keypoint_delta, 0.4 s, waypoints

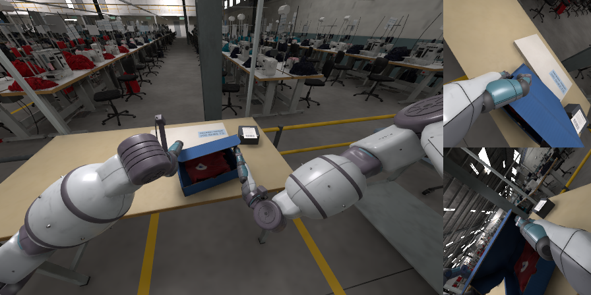R -12 435 405, -92 5 40, 40 6 91, 36, tips 73 128 92, 37 178 119, 6 190 126. L -93 388 392, 69 51 52, 71 -62 -32, 64, tips 79 -99 95, 37 -177 120, 7 -189 126. Base. Camera 574, 0 63 77, 100 0 0

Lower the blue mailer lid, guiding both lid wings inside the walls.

R501509496503501503499500495t500500500i502499501m500500500 L503518490497500504502489508t497501501i500502502 B500500500
